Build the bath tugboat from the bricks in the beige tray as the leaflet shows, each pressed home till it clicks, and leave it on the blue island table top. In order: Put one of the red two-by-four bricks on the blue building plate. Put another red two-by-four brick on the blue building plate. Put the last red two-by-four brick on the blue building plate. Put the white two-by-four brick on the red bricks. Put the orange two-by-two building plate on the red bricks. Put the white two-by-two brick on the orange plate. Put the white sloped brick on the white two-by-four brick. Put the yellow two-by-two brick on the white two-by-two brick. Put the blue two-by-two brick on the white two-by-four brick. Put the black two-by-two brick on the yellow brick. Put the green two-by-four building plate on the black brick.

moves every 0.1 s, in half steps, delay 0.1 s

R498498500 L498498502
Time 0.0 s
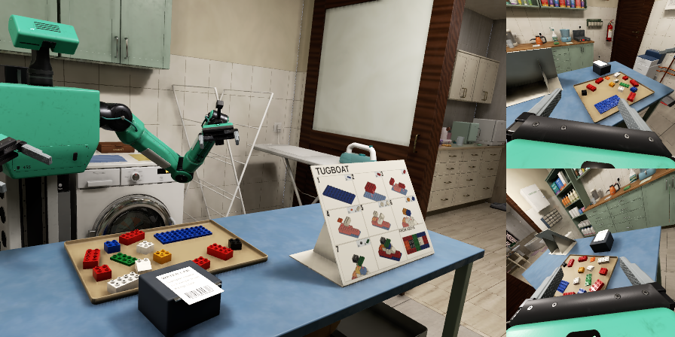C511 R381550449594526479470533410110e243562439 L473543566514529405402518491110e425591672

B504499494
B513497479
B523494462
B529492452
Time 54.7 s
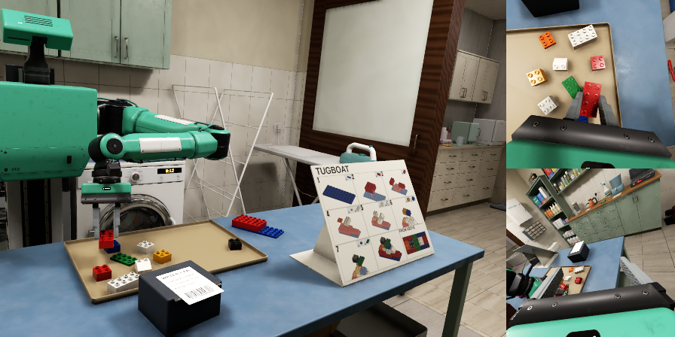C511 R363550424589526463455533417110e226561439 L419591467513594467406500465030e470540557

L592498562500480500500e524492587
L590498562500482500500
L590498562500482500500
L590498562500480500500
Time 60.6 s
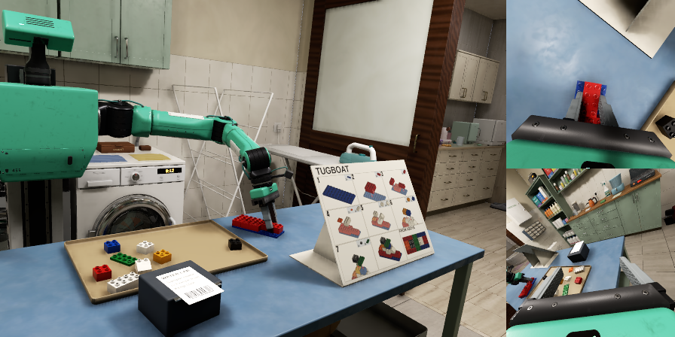C511 R364550424589527463455533417110e226562439 L522601534530594484454500411030e471536628

L496498502
L498504500
L498504500
L498504500
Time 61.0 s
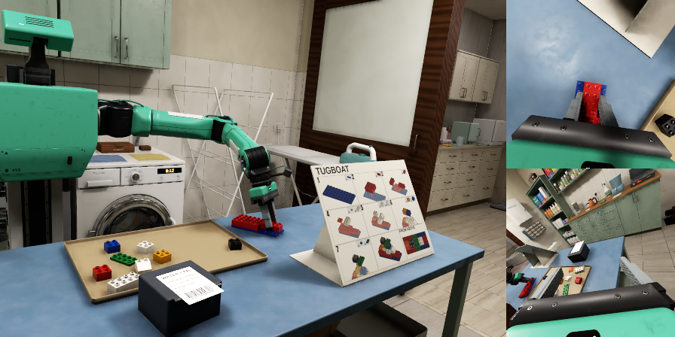C511 R364550424589527463455533417110e226562439 L521600534531594484454500411030e471536629

L498504502
L498508502
L498512502e502494496
Le503494492
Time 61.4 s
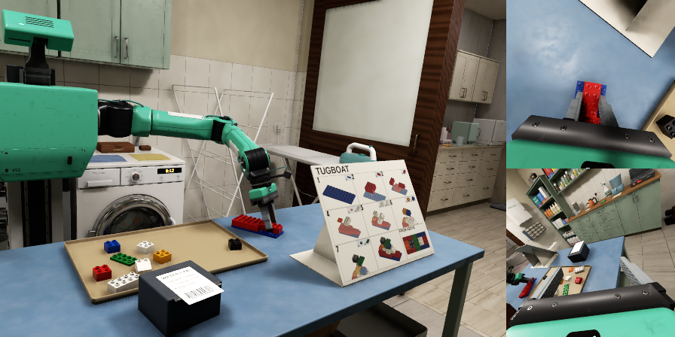C511 R364550425589527463455533417110e226562439 L521601534532593484454500411030e471537629

L498512500
hold
hold
hold
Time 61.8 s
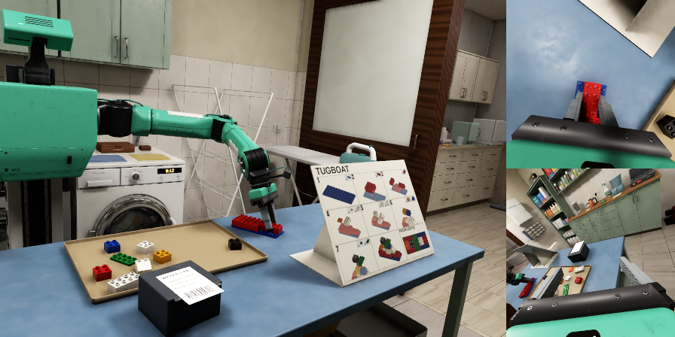C511 R364550424589527463455533417110e226562439 L521601534532593484454500411030e471535629

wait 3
L498518502
L498524502500500504500
L498524502502500506500
hold
L498518500500500500500
L498518500498500496500
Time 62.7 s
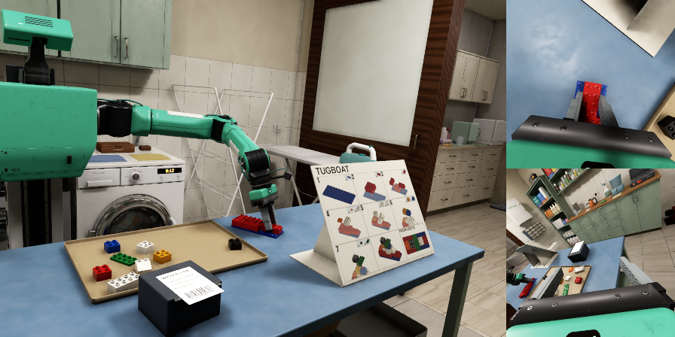C511 R363550424589526463455533417110e226562439 L521602534531594484454500411030e471536628

hold
L498518502500502500500
hold
hold
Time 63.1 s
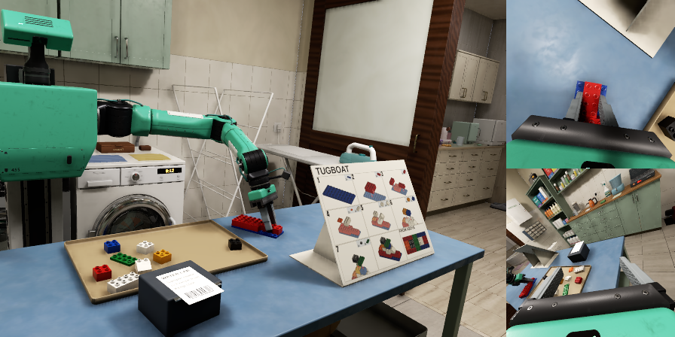C511 R363550424589526463455533417110e226562439 L521602534534593483455500411030e471536629

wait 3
L498508500
L496500498500500502511
L496498498
hold
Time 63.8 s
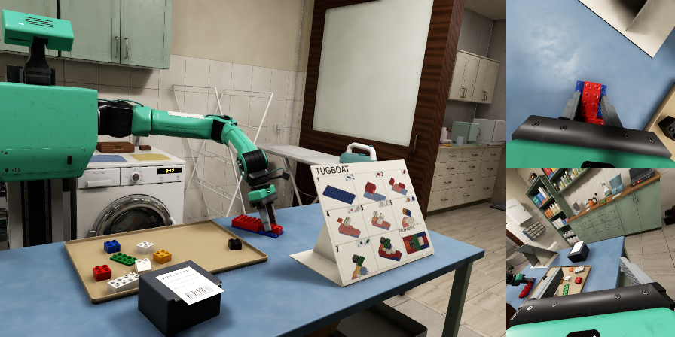C511 R364550424589527463455533417110e226562439 L521603533533593483455500411041e471536629

hold
L498494502
L498484502
L498470500
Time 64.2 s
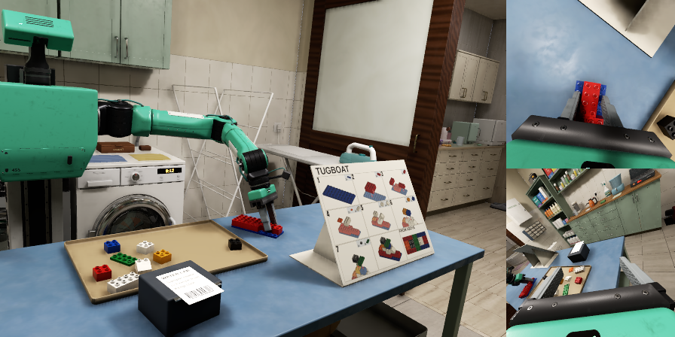C511 R364549425589527463455533417110e226562439 L521602534533593483454499411041e471536629

L494446494
L485430485500502500533
L461444460
L442472434500502500500
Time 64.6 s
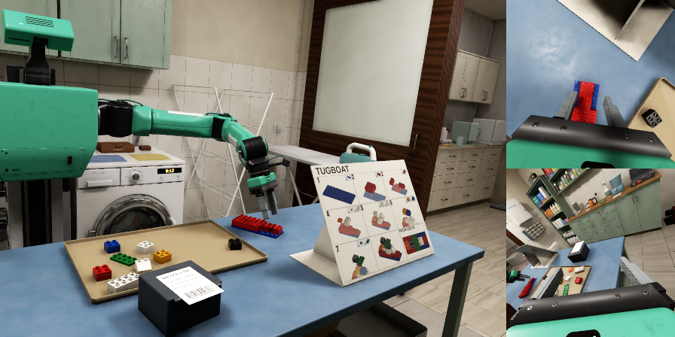C511 R364549425589527463455533417110e226562439 L519590531533593482454499411062e471534629

L431492418502504500500
L429498416502504500500
L429500418500504500500
L429498420498504500500e514504429
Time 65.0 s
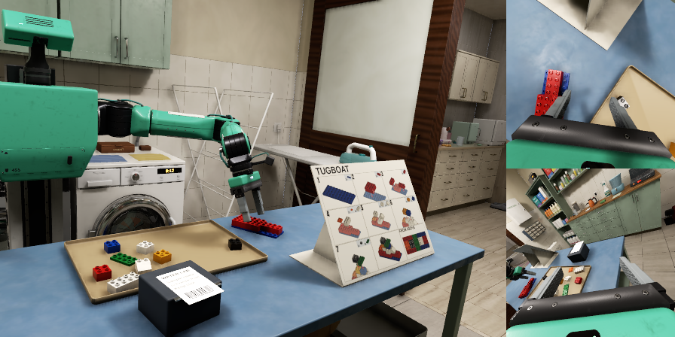C511 R364550424589527463455533417110e226562439 L504589514533593482452500413074e475535618

L429498420500504500500e511502425
L429498418500504500500e509504417
L429500418500504500500e507502413
L431500418500504500500
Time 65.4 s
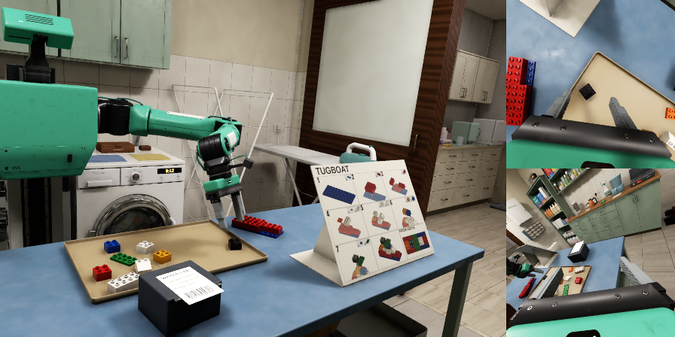C511 R364550424589527462455533417110e226561439 L489589496532593481449500414074e477536601

L431498420500504500500
L429496420498504500500
L429498420
L431500420500504500500
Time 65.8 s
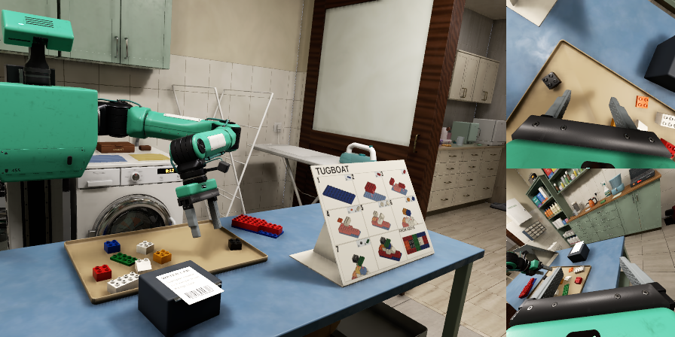C511 R364550424589527463455533417110e226562439 L474589478531593480447500415074e477537582

L431500420
L431498420500504500500e472502404
L429498420498504500500e468498408
L429498420498504500500
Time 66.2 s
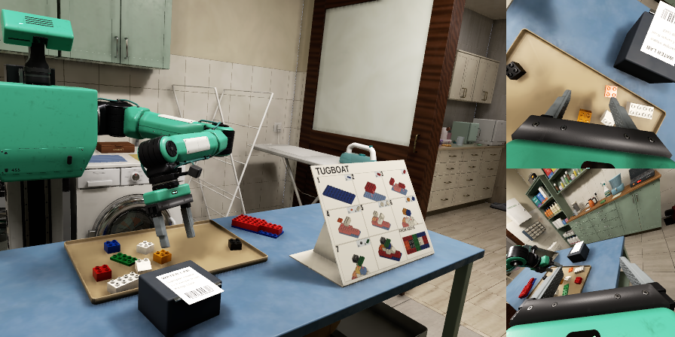C511 R364550424589527462455533417110e226561439 L459589460531593480444500417074e472538562

L431500420500504500500
L433500422500504498500
L437502428498504498500
L444508439498504500500
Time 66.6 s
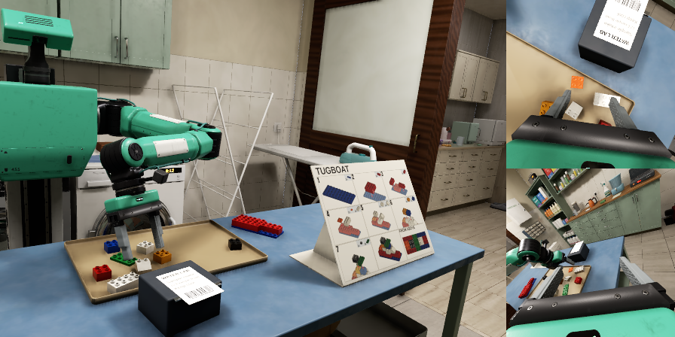C511 R364550424589527462455533417110e226561439 L444589442531593479442501418074e463538543

L466518464
L489522489
L500514500
hold
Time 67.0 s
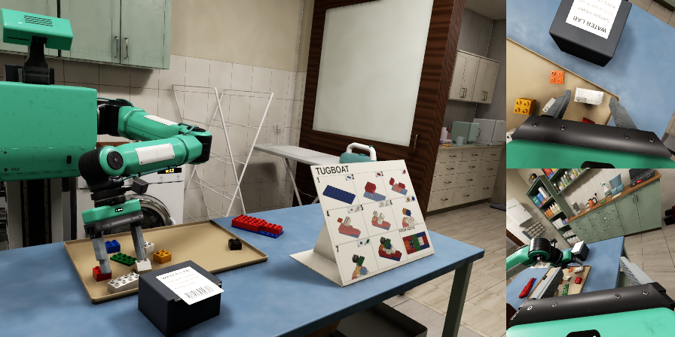C511 R363550424589527463455533417110e226561439 L438593435530593478441500419074e456540534

hold
hold
hold
L502498504
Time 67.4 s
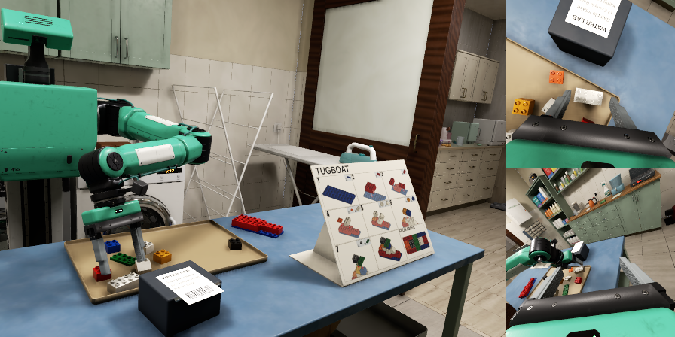C511 R363550424589527463455533417110e226561439 L438594435530593478441500419074e456540533

L502498506
L502498506
hold
hold
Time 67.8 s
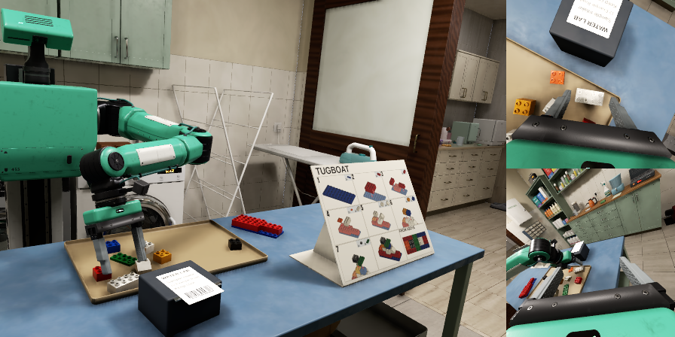C511 R363550424589527463455533417110e226561439 L438594436530593478441500419074e457540534

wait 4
L500508502
L500520502
L500532504
L500536504
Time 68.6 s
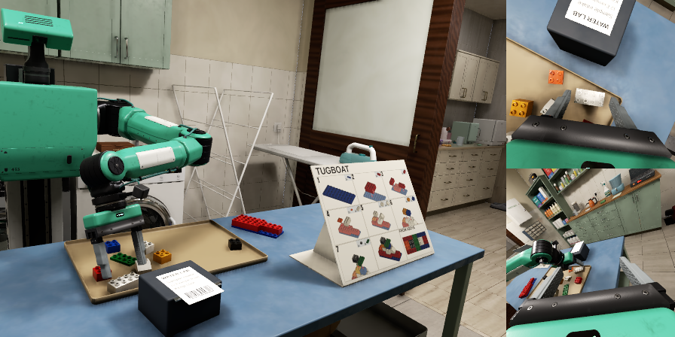C511 R363550424589527463455533417110e226561439 L438597436530593478441500419074e456541534

L500530504
L500518502
L500508502
hold
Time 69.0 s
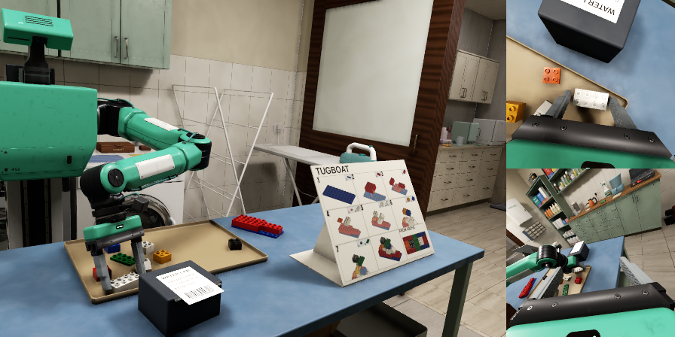C511 R364550424589527463455533417110e226561439 L438603436530593478441500419074e456545534

hold
L500498502500500500460
L500498502500500500460
L500498504500500500460
L500498504500500500490
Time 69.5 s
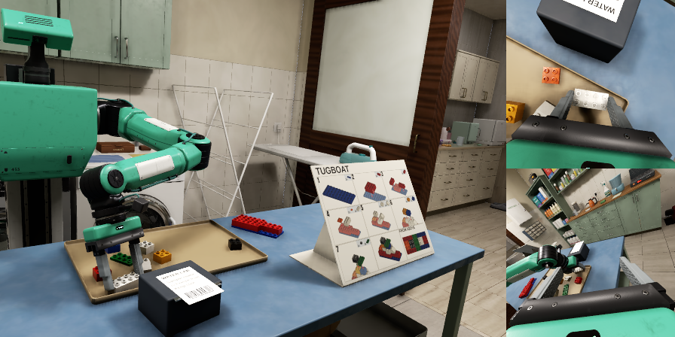C511 R363550424589527463455533417110e226561439 L438603436530593478441500419062e456545534

L500492502500500500490
L500480502500500500490
L504460508
L511442519
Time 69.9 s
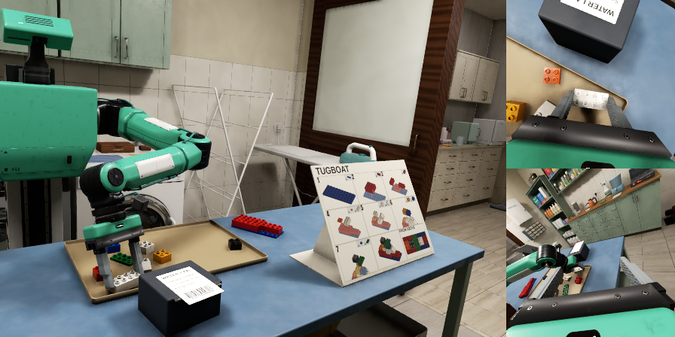C511 R364550424589527463455533417110e226561439 L438601436530593478441500419062e456544534

L527446540
L544468567498498500500
L557488585500496500500e549488581
L562496588500494502500
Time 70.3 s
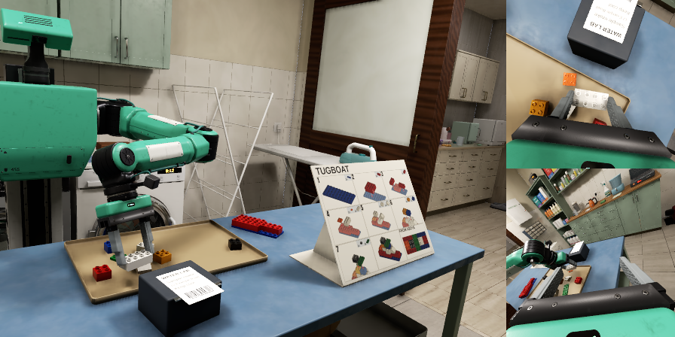C511 R363550424589526463455533417110e226561439 L444591444531592478441500419062e462540542

L560498586
L560500588502496500500
L560498588502496500500
L560496588500496500500
